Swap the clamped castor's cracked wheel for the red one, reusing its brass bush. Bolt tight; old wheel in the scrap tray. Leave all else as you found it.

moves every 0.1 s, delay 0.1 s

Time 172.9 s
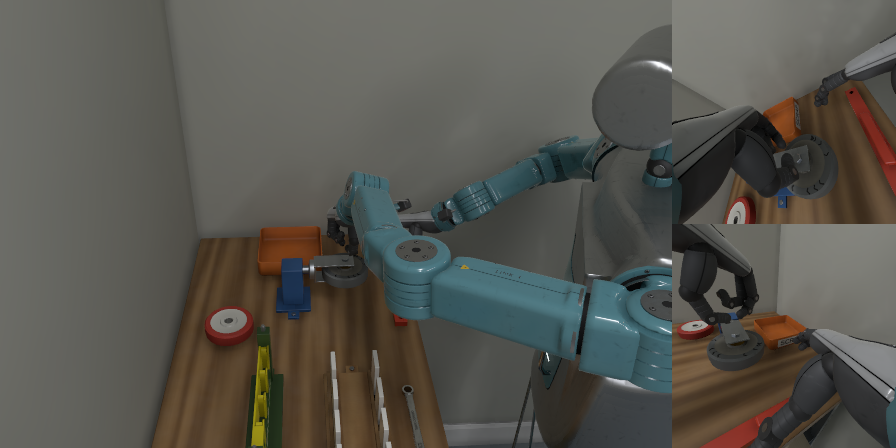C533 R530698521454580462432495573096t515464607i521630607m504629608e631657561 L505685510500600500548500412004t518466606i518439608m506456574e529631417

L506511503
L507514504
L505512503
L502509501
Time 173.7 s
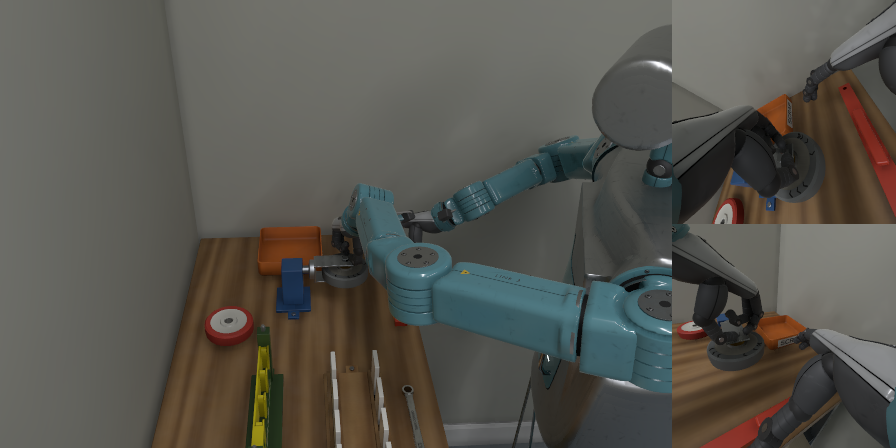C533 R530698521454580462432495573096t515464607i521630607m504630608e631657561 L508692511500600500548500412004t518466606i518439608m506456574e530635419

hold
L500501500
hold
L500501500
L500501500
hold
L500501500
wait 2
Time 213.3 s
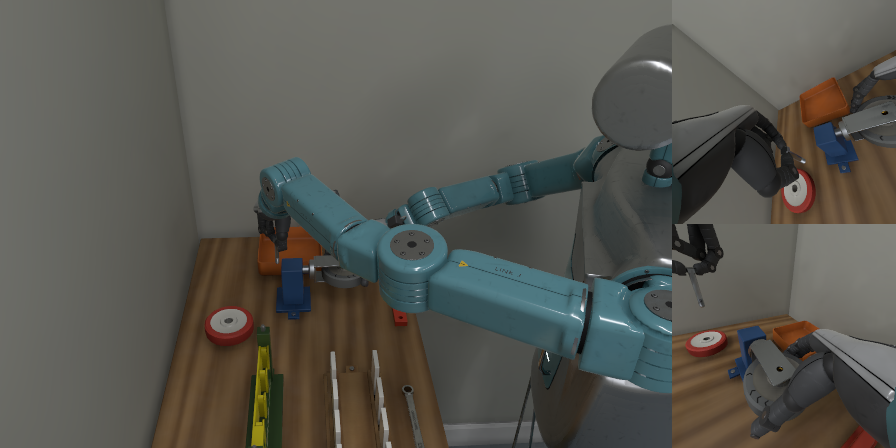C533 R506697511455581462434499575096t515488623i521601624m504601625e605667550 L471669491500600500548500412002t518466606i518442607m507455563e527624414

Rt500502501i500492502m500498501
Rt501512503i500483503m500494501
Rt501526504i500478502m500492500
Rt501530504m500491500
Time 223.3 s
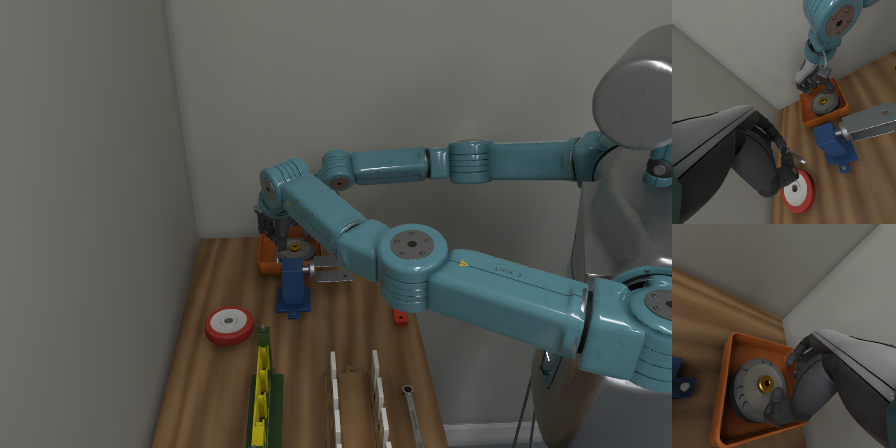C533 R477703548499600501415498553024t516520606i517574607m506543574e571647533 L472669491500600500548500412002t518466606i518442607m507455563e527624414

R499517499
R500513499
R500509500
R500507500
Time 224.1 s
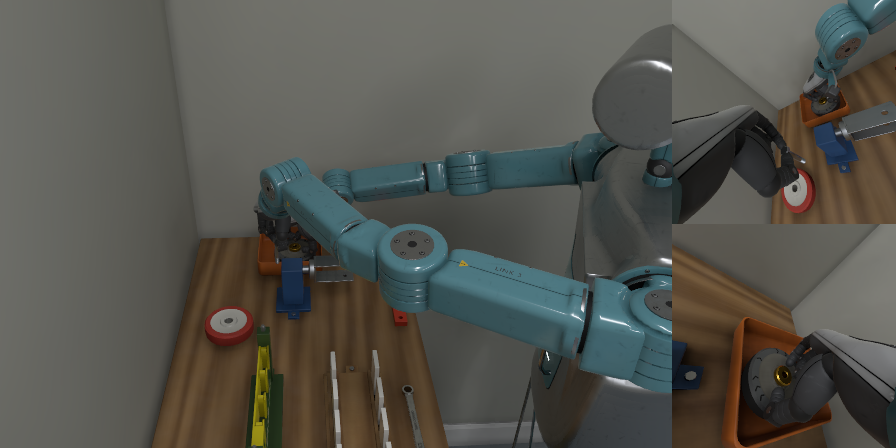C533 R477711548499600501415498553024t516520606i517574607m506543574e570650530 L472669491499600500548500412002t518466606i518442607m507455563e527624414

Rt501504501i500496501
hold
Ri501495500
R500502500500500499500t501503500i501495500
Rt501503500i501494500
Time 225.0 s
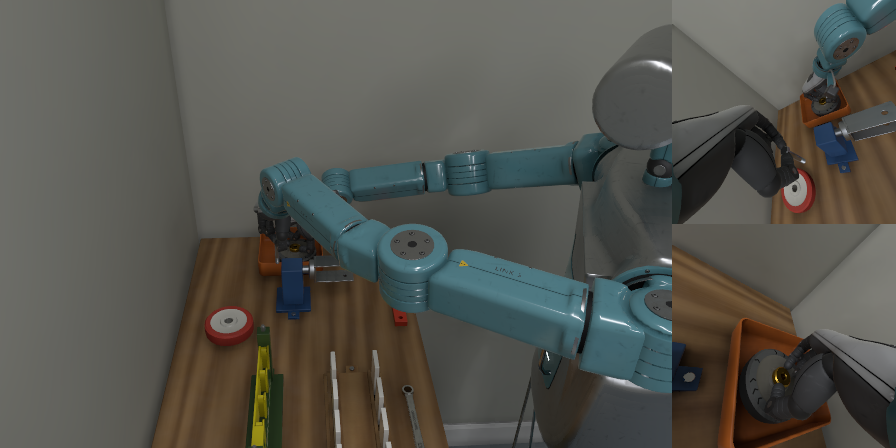C533 R477711548499600501415498553015t517525607i517567608m506543574e570649529 L472669491500600500548500412002t518466606i518442607m507455563e527624414

Ri501494500
Ri500494500
hold
Ri501494499
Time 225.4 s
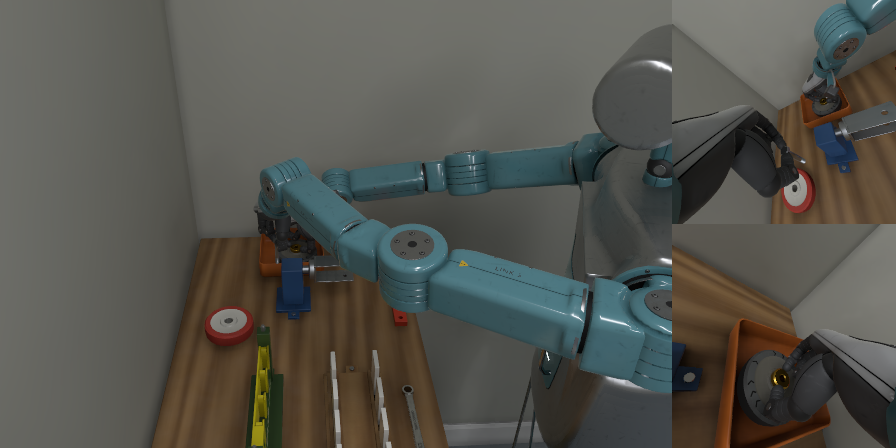C533 R477711548499600501415498553016t517522607i518562609m506543574e570649529 L472669491500600500548500412002t518466606i518442607m507455563e527624414

Ri501494499
Ri501494499
Rt499503499i500498499m500500499
Rt500506498i501496497m500500497
Rt500509497i501493496
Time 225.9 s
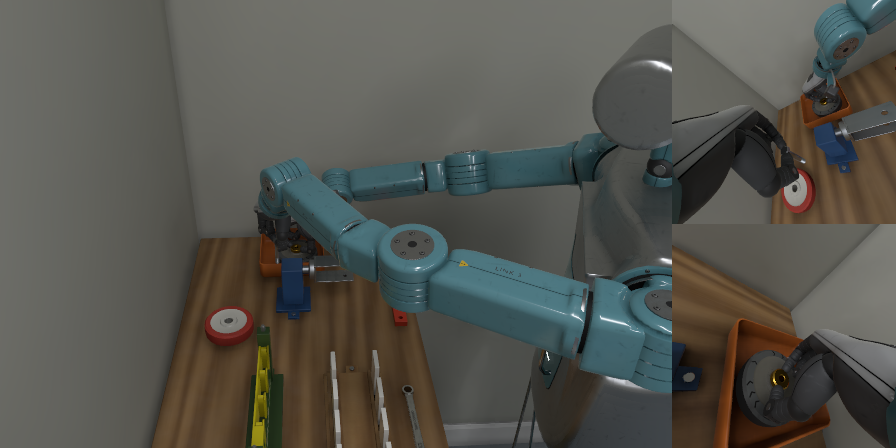C533 R477711548499600501415498553014t517523607i518560608m506543574e570649529 L472669491500600500548500412002t518466606i518442607m507455563e527624414

Rm500500497
Rt500506497m500500497
Rt500505497m500500497
R500503501
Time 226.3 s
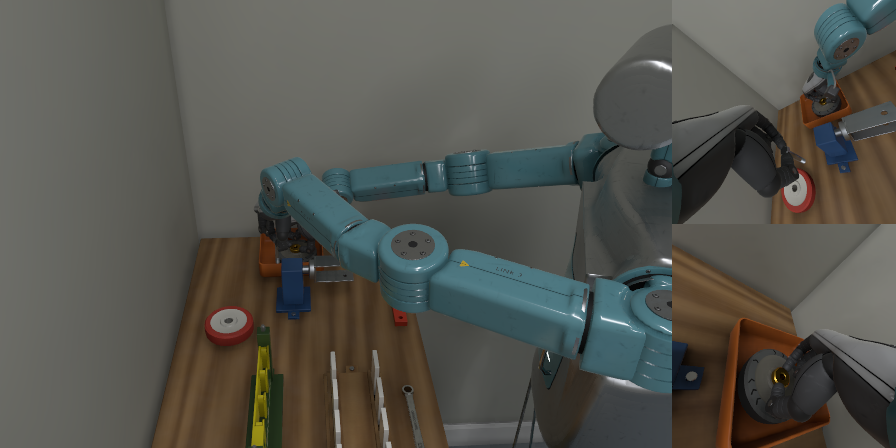C533 R477711547499600501415499553012t517526607i518563609m506544570e570649529 L472669491499600500548500412002t518466606i518442607m507455563e527624414

Rm500500497
hold
Rm500500497
hold
Rm500500497
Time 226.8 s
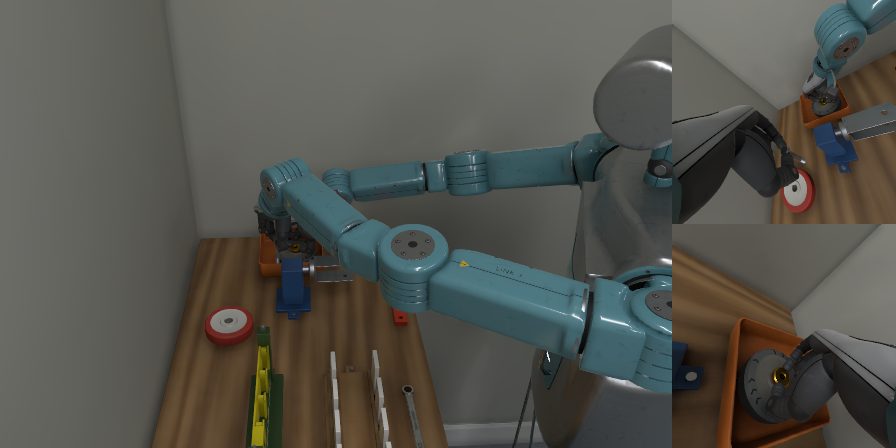C533 R477711547499600501415498553012t517526607i518563609m507544565e570649529 L472669491499600500548500412002t518466606i518442607m507455563e527624414

hold
hold
Rm500501499
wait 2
R499501500
hold
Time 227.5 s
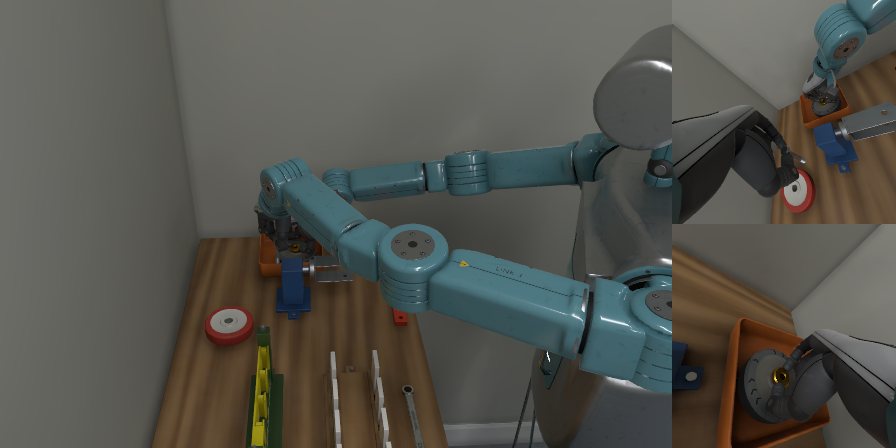C533 R477711547499600501415499553013t517526608i518563609m506545563e570649529 L472669491499600500548500412002t518466606i518442607m507455563e527624414

hold
R500501500
R500500500
hold
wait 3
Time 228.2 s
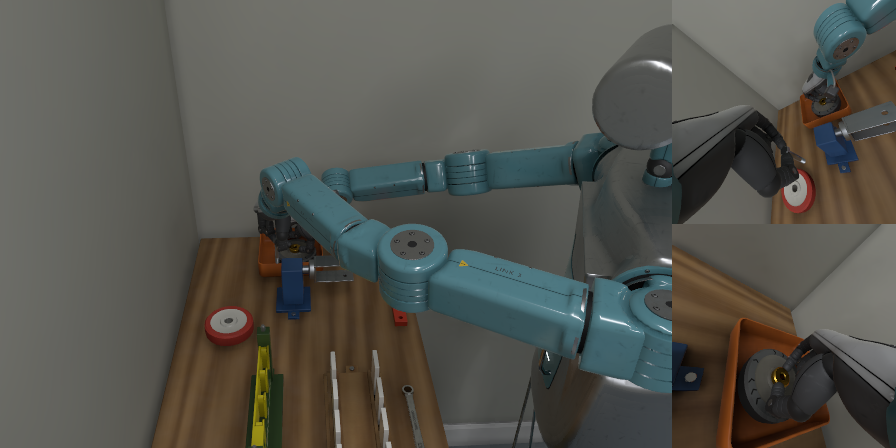C533 R477711547499600501415499553013t518526608i518563609m506545563e570649529 L472669491500600500548500412002t518466606i518442607m507455563e527624414

Rt500502498i501495498
Rt499500500i500499500
Rt500499500i500501500
Rt500498500i500502500
Rt500497500i500503500
Rt500497500i500503500
Rt499492500i499511499m500499504
Rt498494499i498512498m500498507
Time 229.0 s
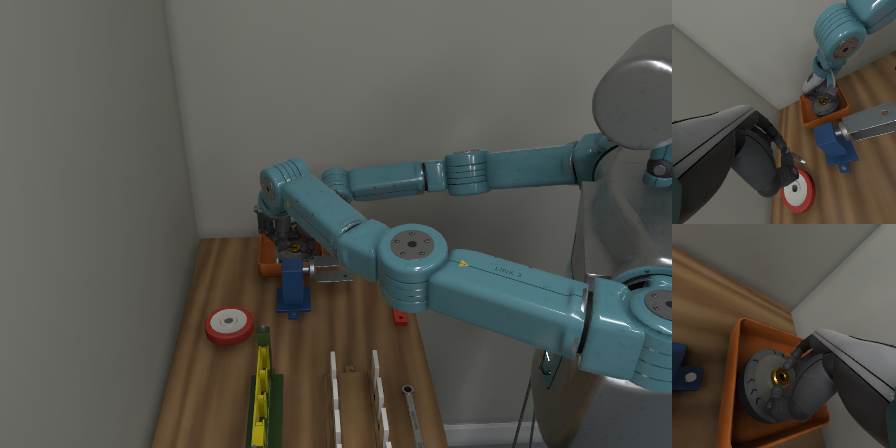C533 R477711547499600501415499553018t518522608i518566609m506544563e570649529 L471669491500600500548500412002t518466606i518442607m507455563e527624414

Rt497496499i499508498m500498507
Rt499499499i500501500m500500506
Rt500501499i500498500m500501505
Rt501503500
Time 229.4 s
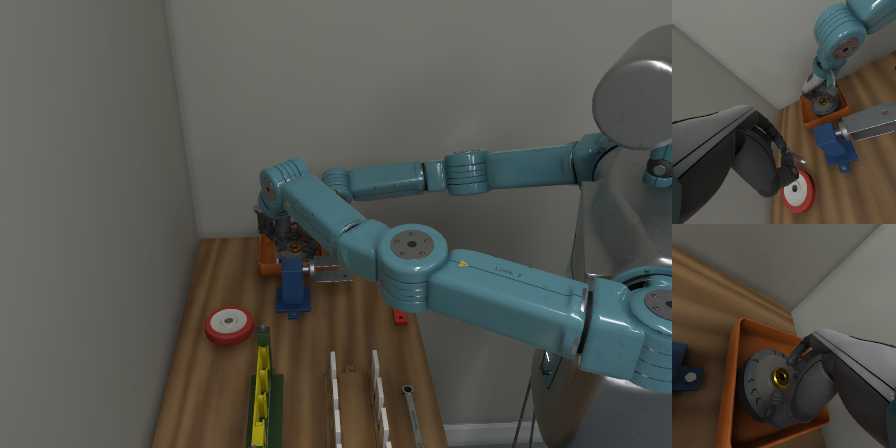C533 R477711547499600501415499553027t515517607i516576607m506543571e570649529 L471669491500600500548500412002t518466606i518442607m507455563e527624414

Rt501503500i500499500
hold
hold
R500493500
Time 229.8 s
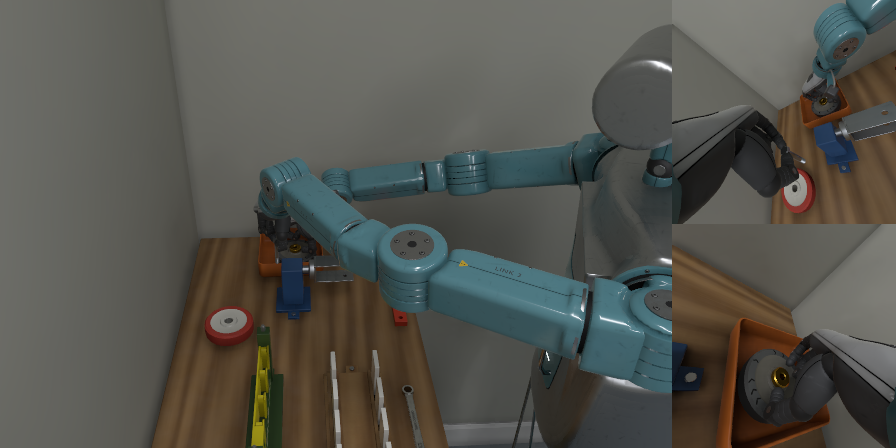C533 R477711547499600501415499553024t516520606i516574607m506543574e570649529 L471669491500600500548500412002t518466606i518442607m507455563e527624414

R501485501
R501479501
R501479500
R500484500
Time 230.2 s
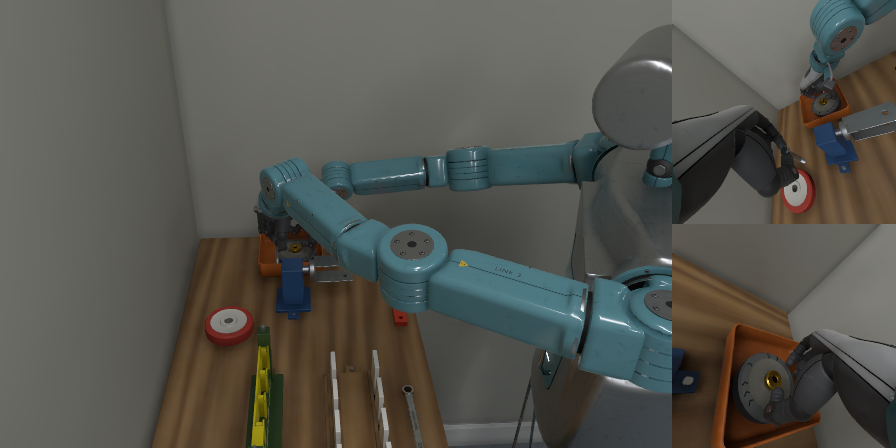C533 R477704548499600501415498553024t516520606i516574607m506543574e571647533 L472669491500600500548500412002t518466606i518442607m507455563e527624414

R500490500
R500495500
hold
hold
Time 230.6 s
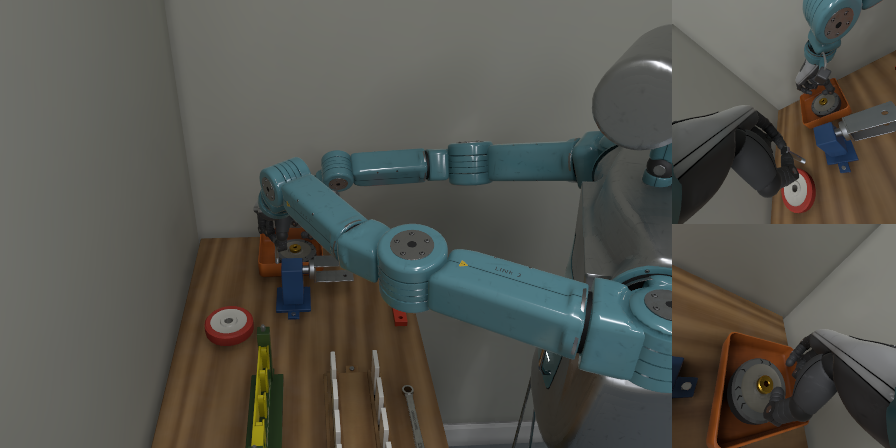C533 R477701548499600501415499553024t516520606i516574607m506543574e571646534 L471669491500600500548500412002t518466606i518442607m507455563e527624414

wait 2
R500509499
R501517498
R501520498
R500517498
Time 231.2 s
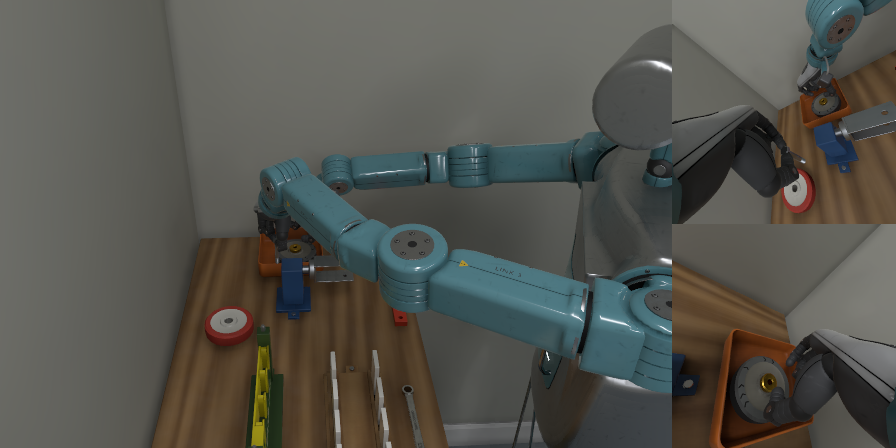C533 R477705547499600501415499553024t516520606i516574607m506543574e571648532 L471669491500600500548500412002t518466606i518442607m507455563e527624414

R500512499
R500509499
R500508500
R500507500
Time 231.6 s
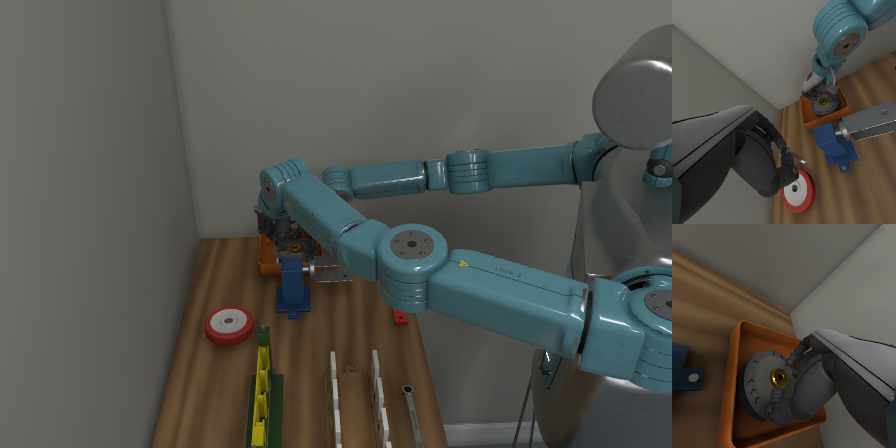C533 R477710547499600501415499553024t516520606i516574607m506543574e570650530 L471669491500600500548500412002t518466606i518442607m507455563e527624414

R500504500
hold
Ri500498500
Rt500503499i501495499m500500498
Rt500506499i501492498m500500497
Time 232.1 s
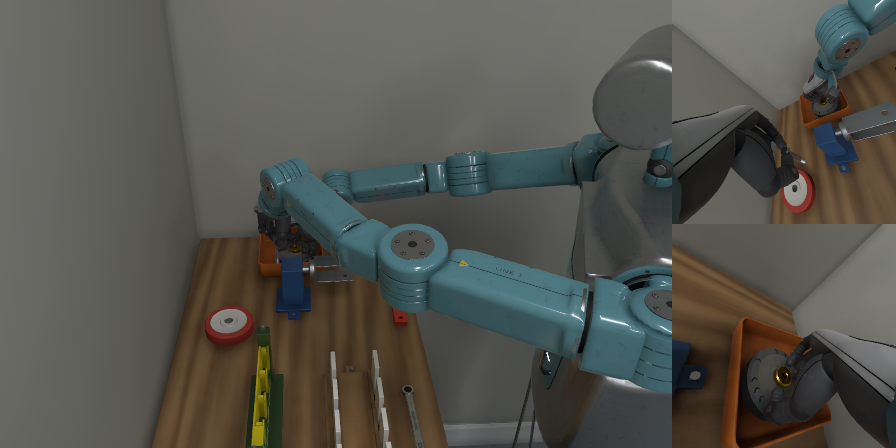C533 R477711547499600501415499553023t516520606i516573607m506543574e570650530 L472669491500600500548500412002t518466606i518442607m507455563e527624414

Rt501507499m500500497
Rt501507499i501495499m500500497
Rt501505499i501496499m500500497
Rt500504499m500500497
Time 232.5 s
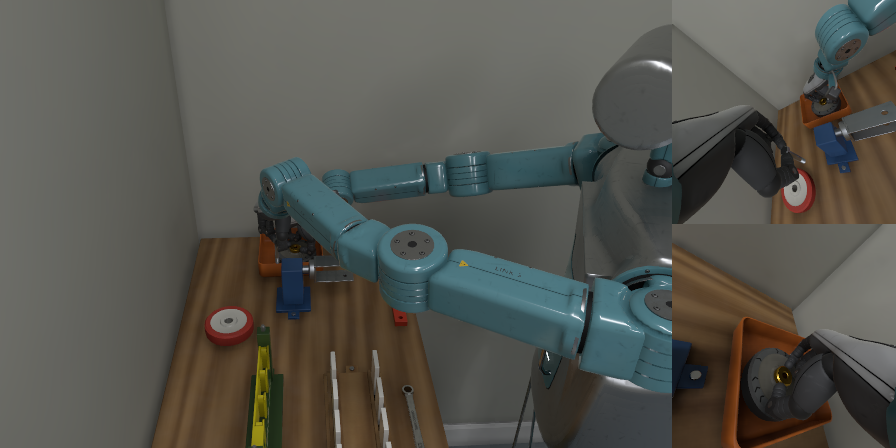C533 R477712547499600501415499553013t517527605i518566606m507544570e570650530 L472669491500600500548500412002t518466606i518442607m507455563e527624414

Rt500504499i500496499m500500497
Rt500505499i500495499m500500497
R500500500t501506499i501494499m500500497
R500500500i501493499m500500497
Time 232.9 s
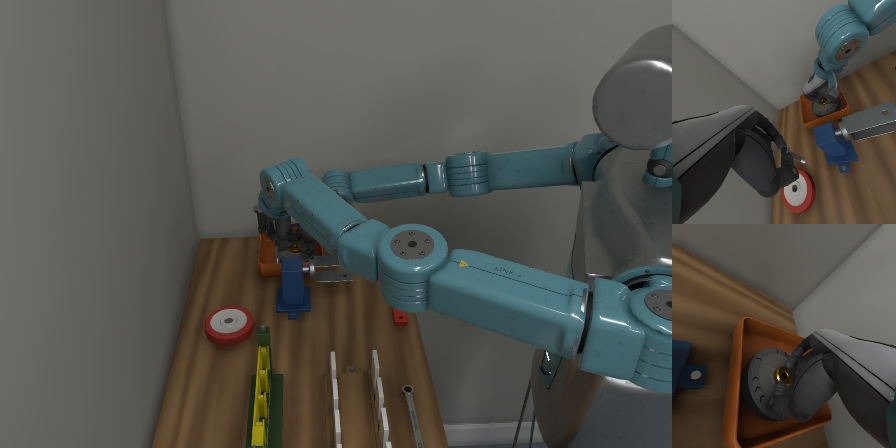C533 R477711547499600501415499553012t517528606i518566606m507544566e570650530 L472669491500600500548500412002t518466606i518442607m507455563e527624414

R500499500t501506498m500501498
R500498500i501493498m500501498
R500497500
R500496500
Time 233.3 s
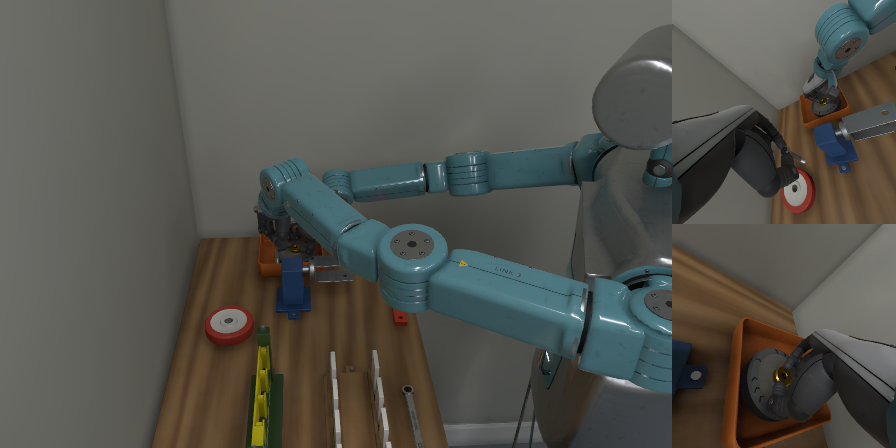C533 R477711547499600501415499553012t517528606i518565607m507545563e571650530 L471669491500600500548500412002t518466606i518442607m507455563e527624414

R500496500
R500497500
hold
hold
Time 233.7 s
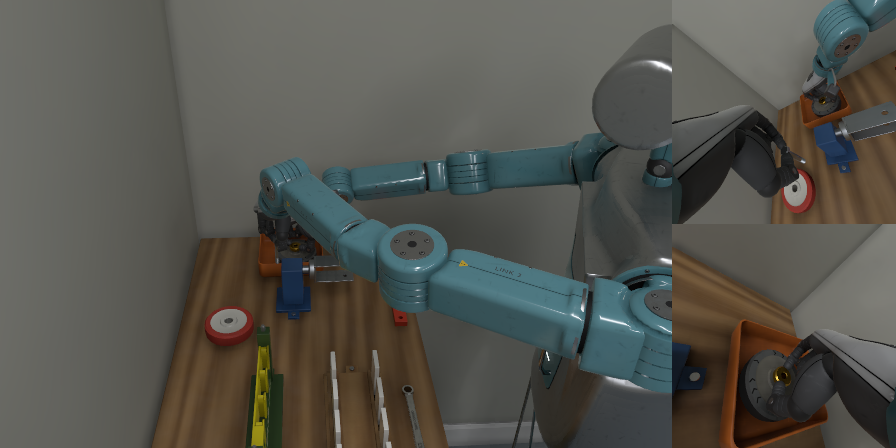C533 R477710547499600501415499553012t518528606i518565608m507545563e571650531 L471669491500600500548500412002t518466606i518442607m507455563e527624414

R500499500
hold
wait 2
R500497500
R500495500
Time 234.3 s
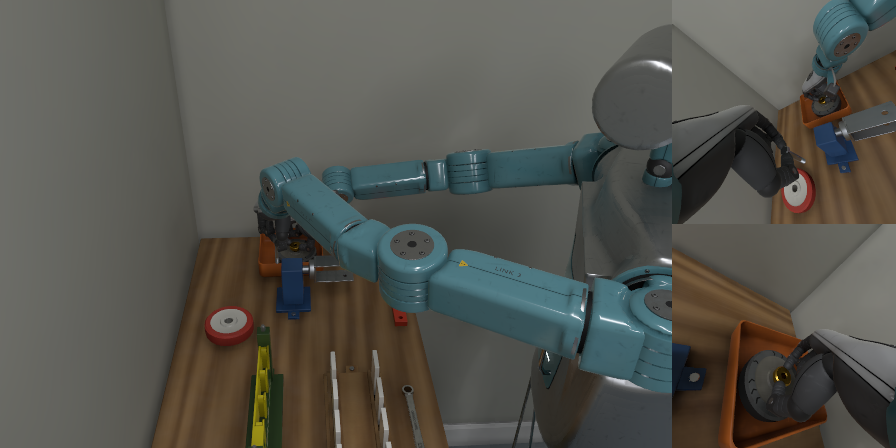C533 R477709547499600501415499553012t518528606i518565608m507545563e571649531 L471669491500600500548500412002t518466606i518442607m507455563e527624414

R500493500
R500492500
R500491500
R500490500
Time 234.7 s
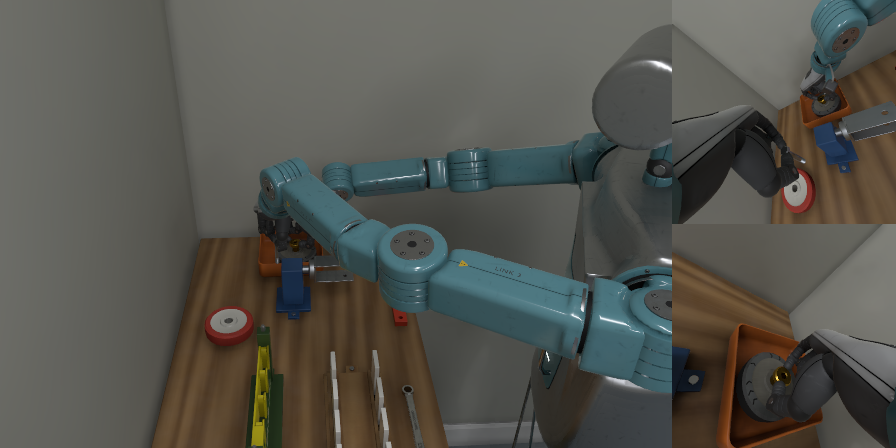C533 R477706547499600501415499553012t518528606i518565608m507545563e571648532 L471669491500600500548500412002t518466606i518442607m507455563e527624414

R500488500
R500487500
R500485500
R500480500
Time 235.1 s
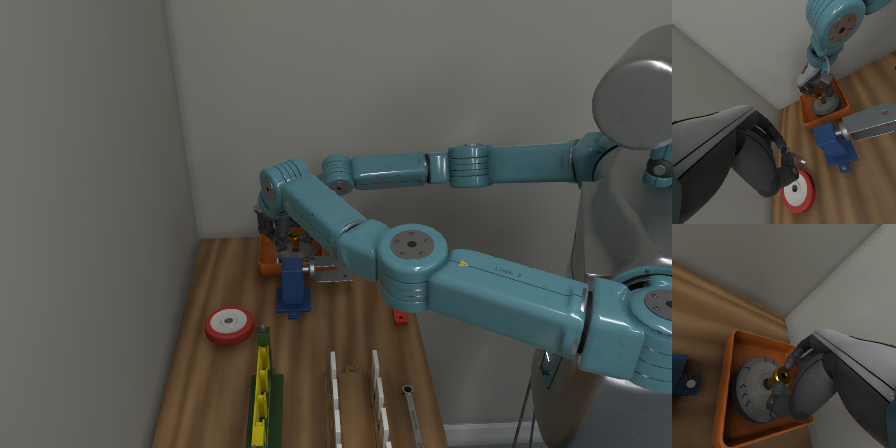C533 R478701547499600501415499553012t518528606i518565608m507545563e572647534 L471669491500600500548500412002t518466606i518442607m507455563e527624414

R500470500
R500461500
R500462500
R500468500
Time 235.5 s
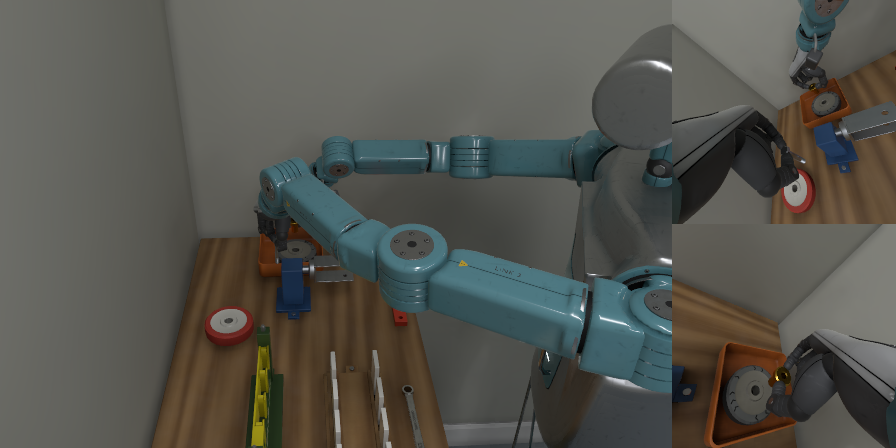C533 R477688547499600501415499553012t518528606i518565608m507545563e572641537 L471669491500600500548500412002t518466606i518442607m507455563e527624414

R500479500
R500489500
R500495500
hold
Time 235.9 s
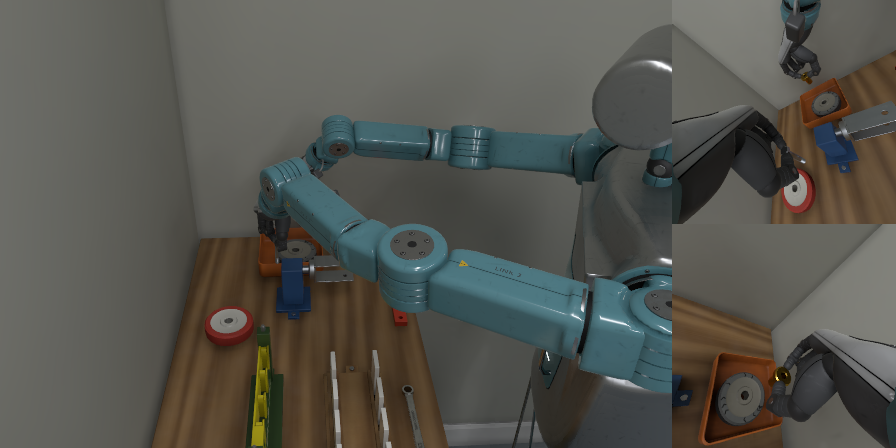C533 R477680547499600501415499553012t518528606i518565608m507545563e572638537 L471669491500600500548500412002t518466606i518442607m507455563e527624414

hold
hold
B500500504
B501500517
B502501534
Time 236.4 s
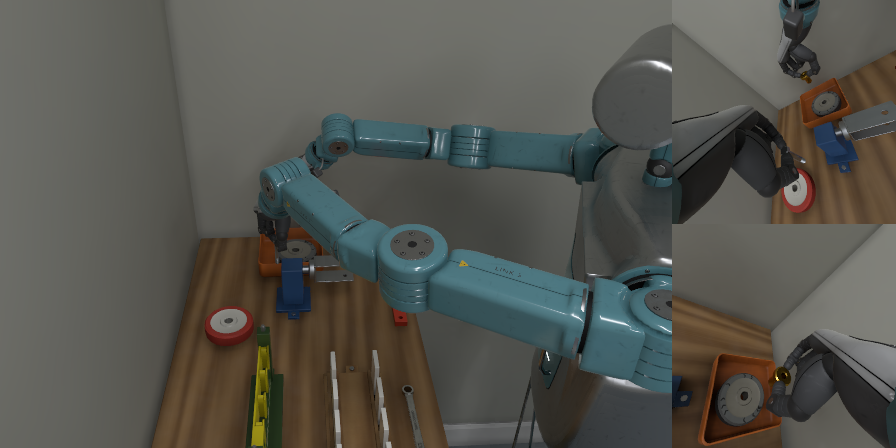C533 R476680545499600501414499552012t518528606i518565608m507545563e569638536 L471669490500600500549500413002t518466606i518442607m507455563e527624412

B502501549
B503501558
B503501562
B503501561
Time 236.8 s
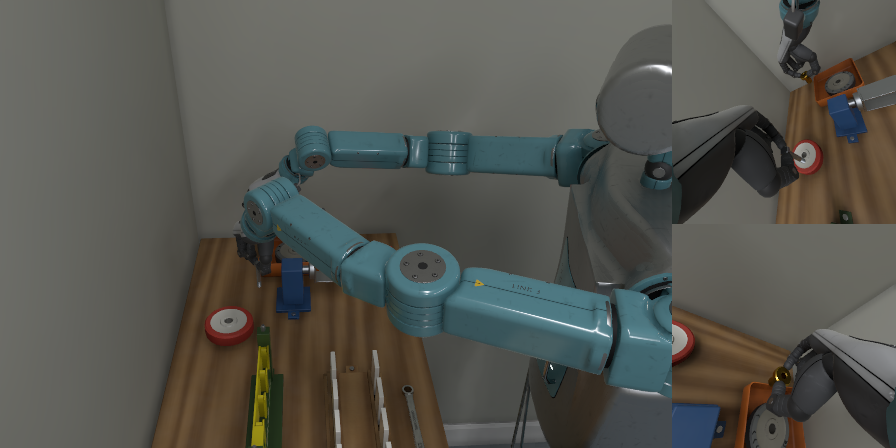C533 R459680520499600501407499538012t518528606i518565608m507545563e551638525 L462669465499600500562500421002t518466606i518442607m507455563e530624395

B503501553
B502501540
B501500523
hold
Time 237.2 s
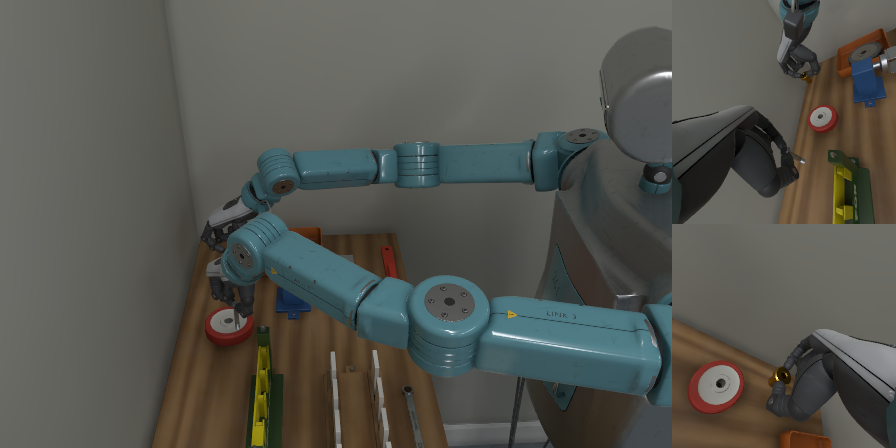C533 R447680495499600501403499524012t518528606i518565608m507545563e539638515 L458669440500600500573500431002t518466606i518442607m507455563e535624383

Rt499506498i501493496
hold
hold
hold
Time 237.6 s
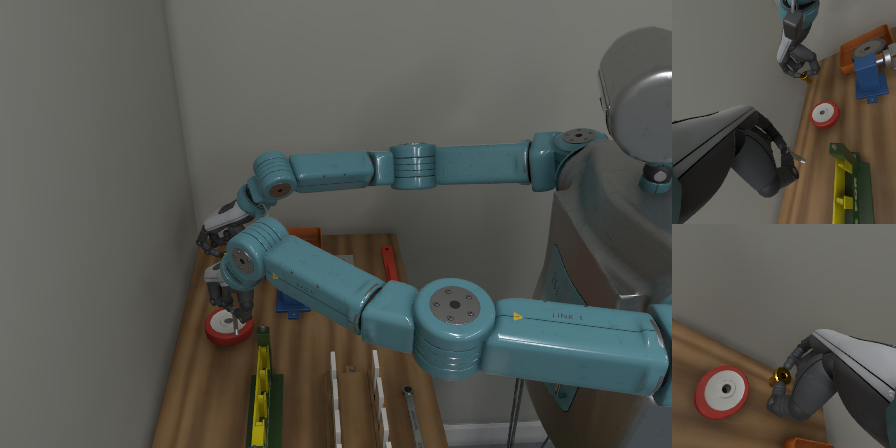C533 R447680495499600501403499524012t517528607i518565607m507545563e539638515 L458669440500600500573500432002t518466606i518442607m507455563e535624384

R500500500
hold
hold
R500510495500499500500
R500521489500497500500
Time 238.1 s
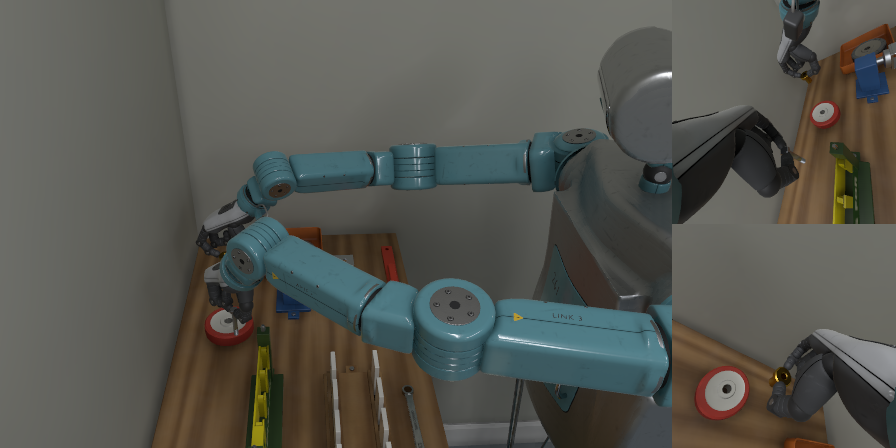C533 R447680494499600501403499523012t517528607i518565607m507545563e539639515 L458669440500600500573500432002t518466606i518442607m507455563e535624383

R499531483500495500500
R499536480500495500500
R500535483499495500500
R500531489499496500500
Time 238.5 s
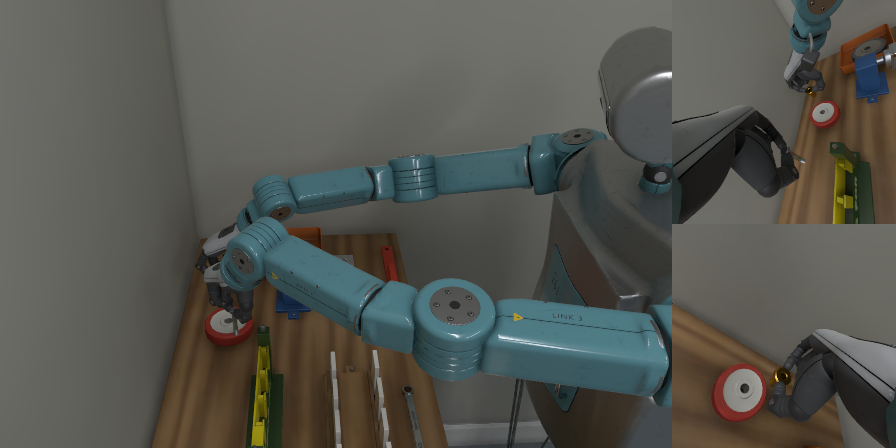C533 R446694487499600501401499517012t517528607i518565607m507545563e539645509 L458669440500600500573500432002t518466606i518442607m507455563e535624383

R500523495
R500514497500499500500
R500507499500499500500
R500502499
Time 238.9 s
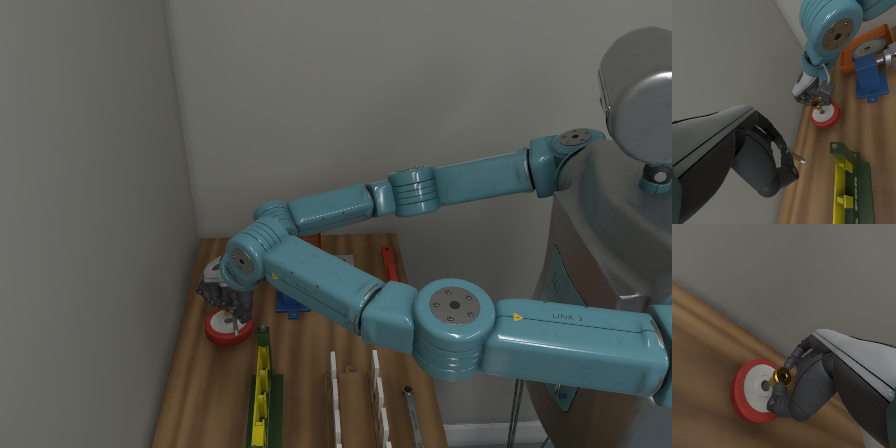C533 R446702485499600500401499514012t517528607i518565607m507545563e539648507 L458669440500600500573500432002t518466606i518442607m507455563e535624383

hold
hold
hold
R500501500499500500500
R500503501497500499500
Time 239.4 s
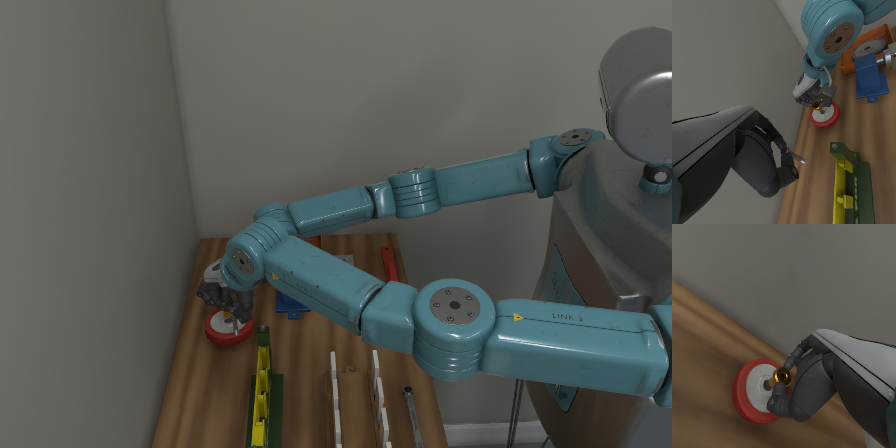C533 R446703485499600500401499513012t517528607i518565607m507545563e539648507 L458669440500600500573500432002t518466606i518442607m507455563e535624383

R500505501496500499500
R500505500496500499500
R501506500496500499500
R501505500
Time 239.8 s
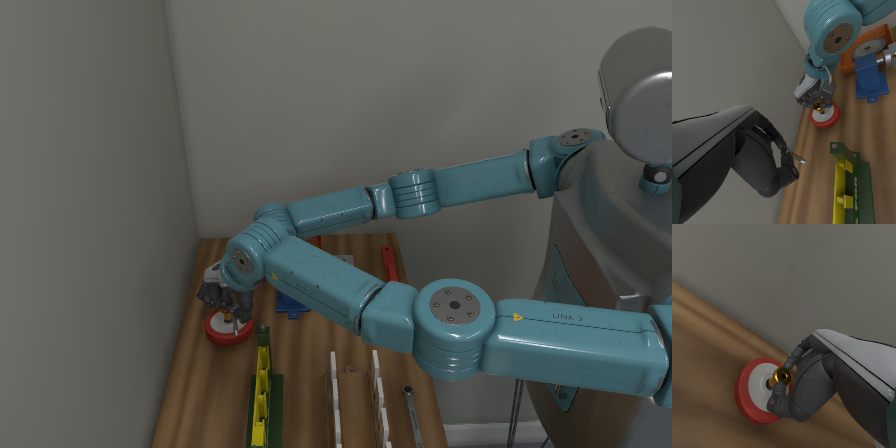C533 R446705485501600494401502513012t517528607i518565607m507545563e540649506 L458669440500600500573500432002t518466606i518442607m507455563e535624383

R500504501
R500503500
R500504500
R500505500
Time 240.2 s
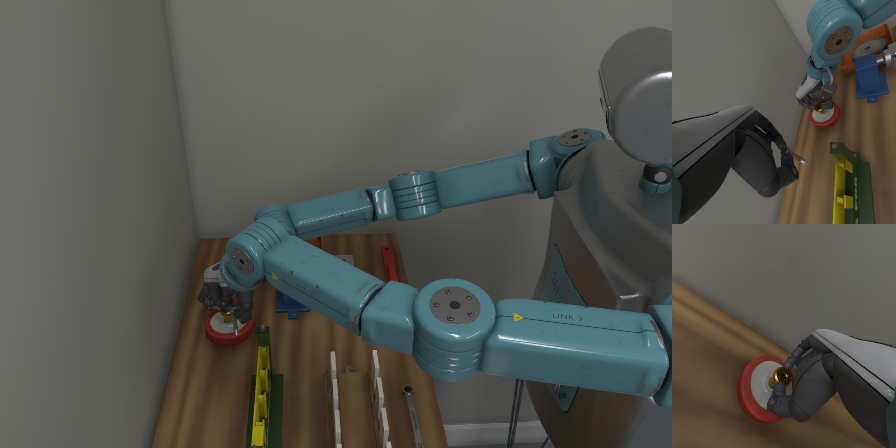C533 R446706485501600493401502513012t517528607i518565607m507545563e540649506 L458669440500600500573500432002t518466606i518442607m507455563e535624383

R500506500
R500505500
R500505500
R500505500
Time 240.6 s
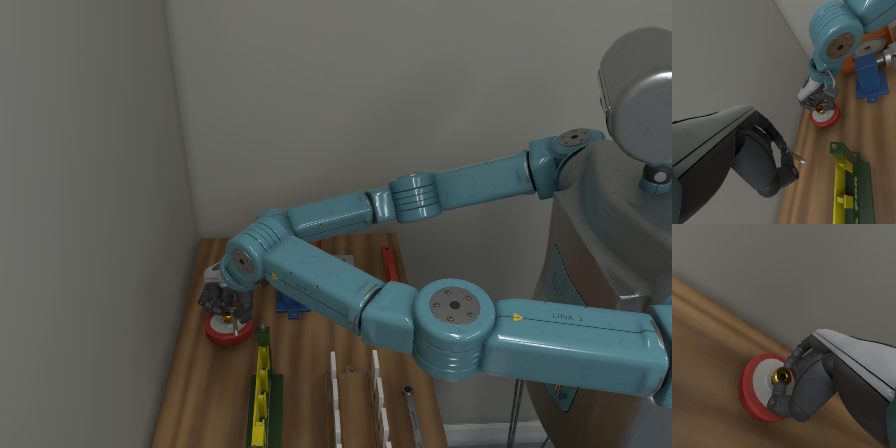C533 R446709485501600493401502513012t517528607i518565607m507545563e540650505 L458669440500600500573500432002t518466606i518442607m507455563e535624383

R500505500
R500505499
R500504499
hold
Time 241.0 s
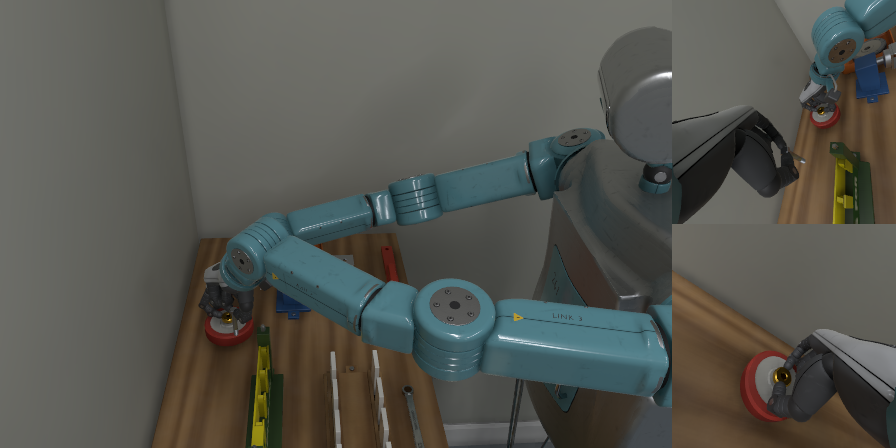C533 R446711485501600493401502513012t516528607i518565607m507545563e540651503 L458669440500600500573500432002t518466606i518442607m507455563e535624383

hold
Ri501494498
Rt500502499i500498499
Rt500499500i500501500
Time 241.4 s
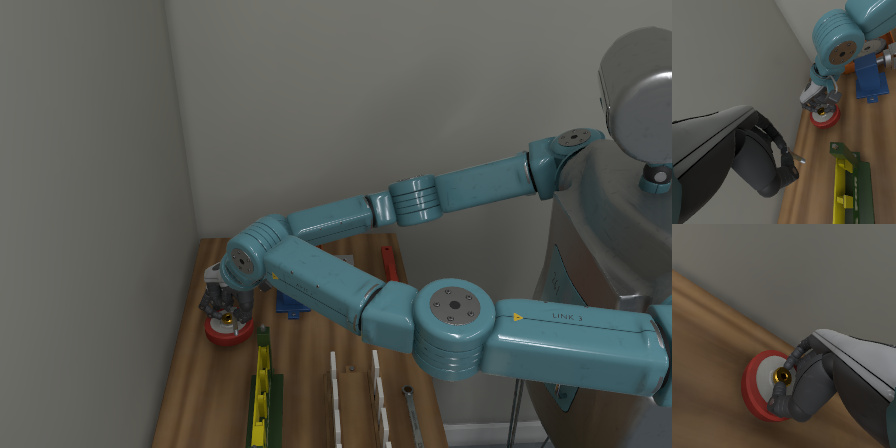C533 R446711485501600493401502513012t516528607i518565607m507545563e540651503 L458669440500600500573500432002t518466606i518442607m507455563e535624383

hold
Rt500497500i500502500
Rt500494500i499505500m500499503
Rt500493500i499507500m500499507
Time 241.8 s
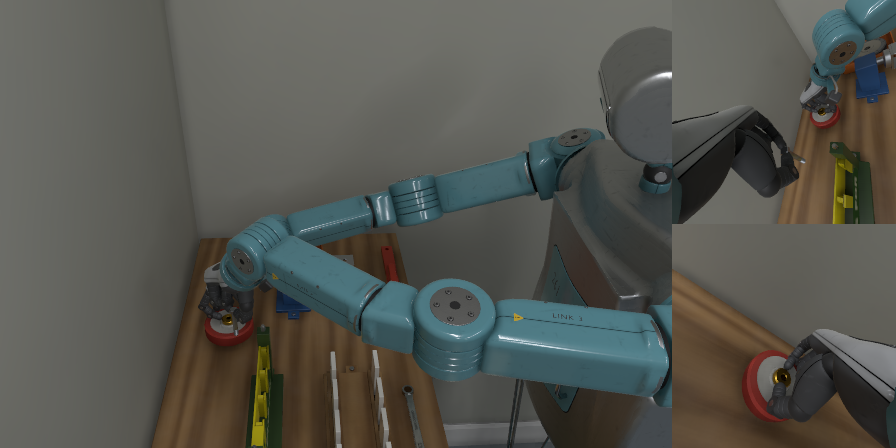C533 R447711484501600493401502513017t516525607i517568607m507544563e540651503 L458669440500600500573500432002t518466606i518442607m507455563e535624383

Rm500498507
Rm500500506
Rm500500505
hold
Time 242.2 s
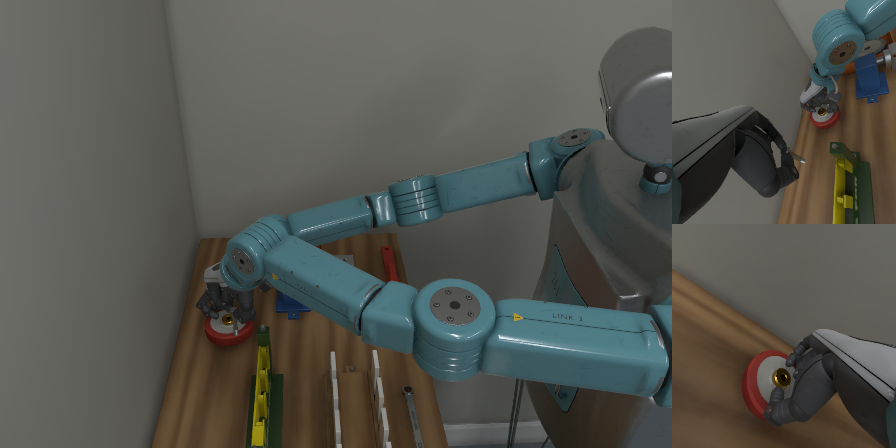C533 R447711485501600493401502513024t516520607i517573607m507543572e540651503 L458669440500600500573500432002t518466606i518442607m507455563e535624383

hold
R500494500
R500486500
R500478500
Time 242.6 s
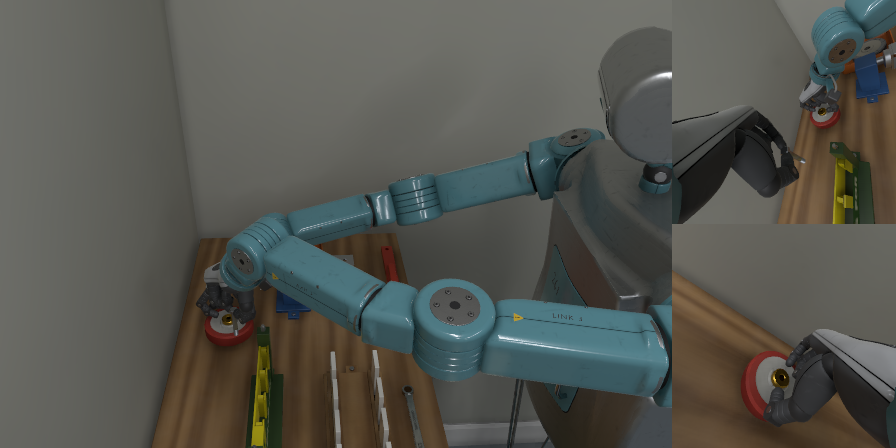C533 R446708485501600493401502513024t516520607i517573607m507543574e540650505 L458669440500600500573500432002t518466606i518442607m507455563e535624383

R500475500
R500478501
R500485500
R500492500
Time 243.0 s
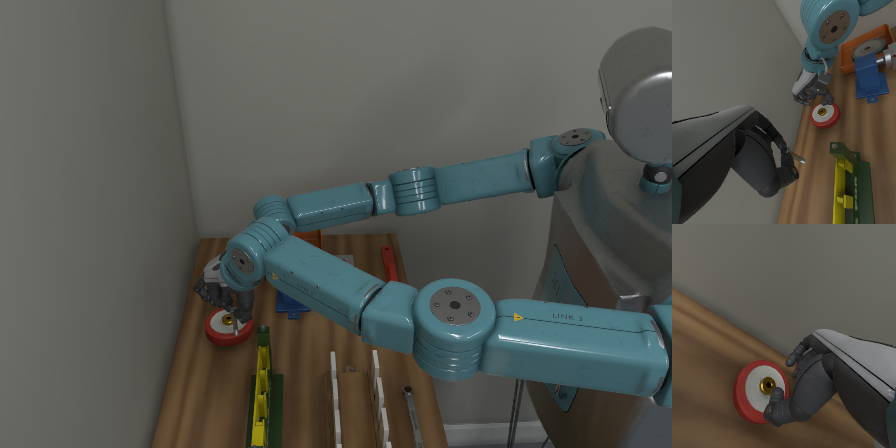C533 R446700485501600493401502513024t516520607i517573607m507543574e539647508 L458669440500600500573500432002t518466606i518442607m507455563e535624383

hold
hold
R500500500
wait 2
R501501501498503501500e501500506
R502501502495505502500
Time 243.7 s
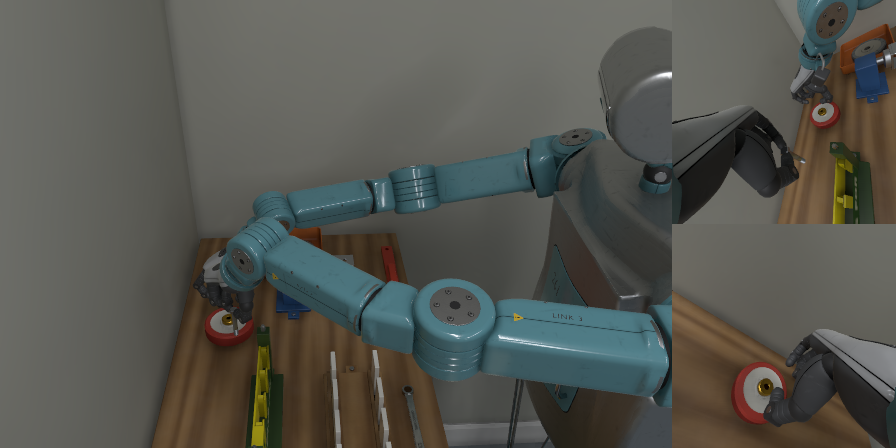C533 R446699485501600493401502514024t516520607i517573607m507543574e540647509 L458669440500600500573500432002t518466606i518442607m507455563e535624383

R503501503493508504500
R504502504491511505500
R504503504490512506500
R504503504489512506500
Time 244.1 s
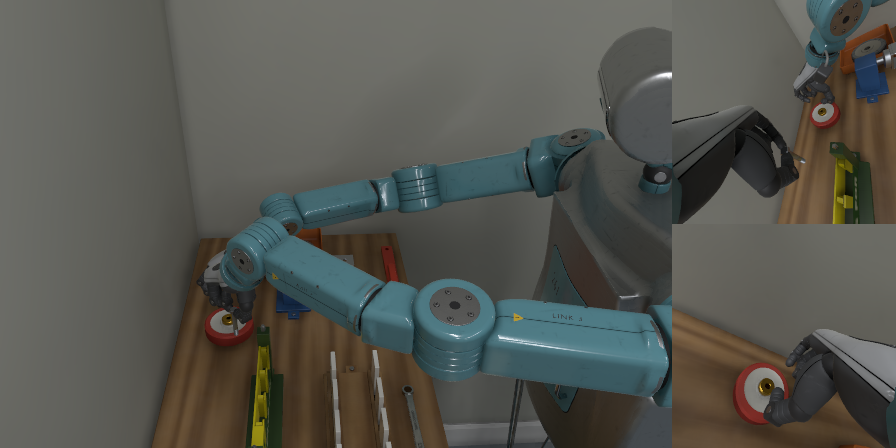C533 R448699486493598482404498527024t516520607i517573607m507543574e543652516 L458669440500600500573500432002t518466606i518442607m507455563e535624383

R504503504489512506500
R504503504489513506500
R505504503489513505500
R505504504489513505500
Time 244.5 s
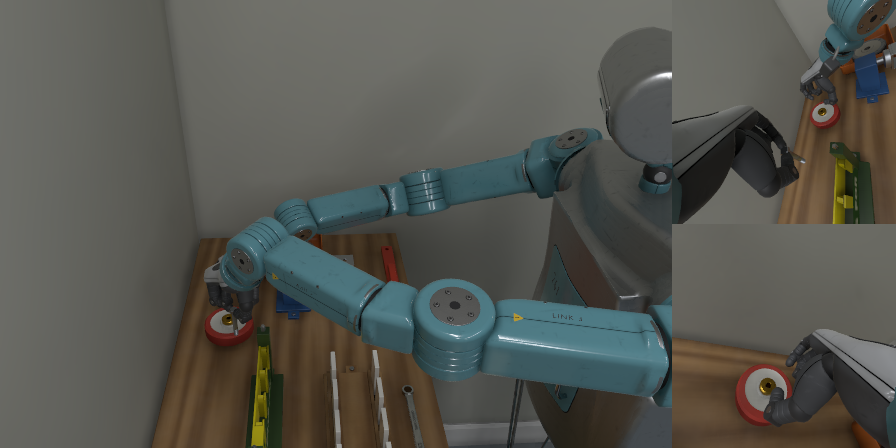C533 R449701487480593469411496545024t516520607i517573607m507543574e548658521 L458669440500600500573500432002t518466606i518442607m507455563e535624383

R504504504489512506500
R504503504490512506500
R504503503490512506500
R504504502490511505500
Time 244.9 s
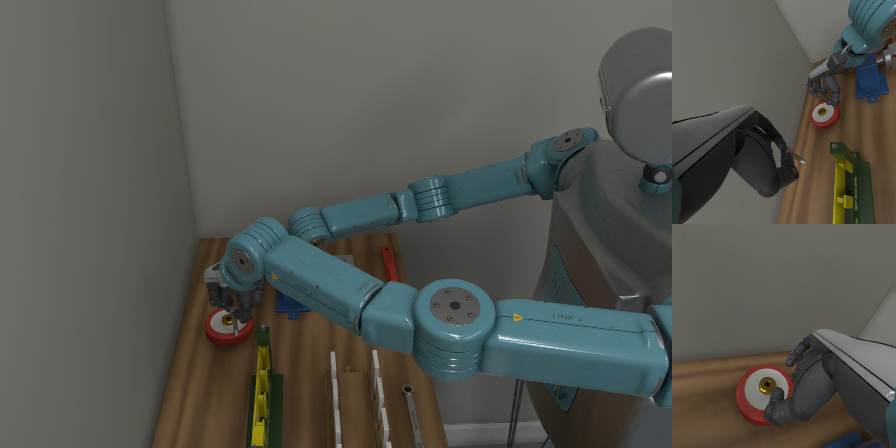C533 R450702488466585460421497561024t516520607i517573607m507543574e553664524 L458669440500600500573500432002t518466606i518442607m507455563e535624383

R503503502492509504500e507507503
R502502502495507503500
R502501501497504502500
R501501500498502501500
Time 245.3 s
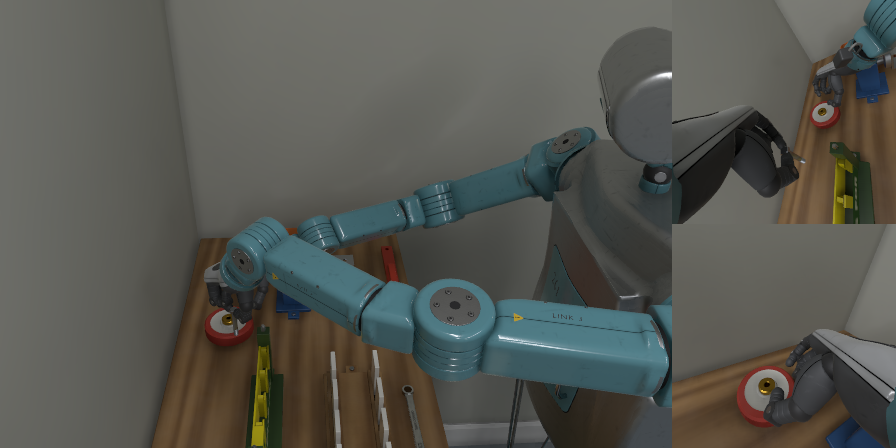C533 R451702489456578456429499571024t516520607i517573607m507543574e556666524 L458669440500600500573500432002t518466606i518442607m507455563e535624383

hold
hold
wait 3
Rt500499501i500503502m500501502
Rt501490509i499515506m499505513
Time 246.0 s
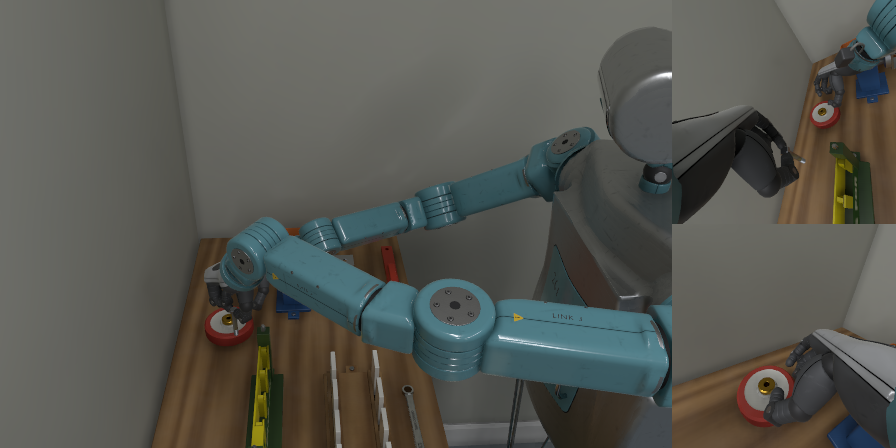C533 R451703489455578456430500572024t516520607i517573607m507543574e556667524 L458669440500600500573500432002t518466606i518442607m507455563e535624383

Rt501474514i501536507m498525534
Rt500459507i504545500m497564538
Rt498455491i505538493m499578520
Rt496470488i504522492m500557501
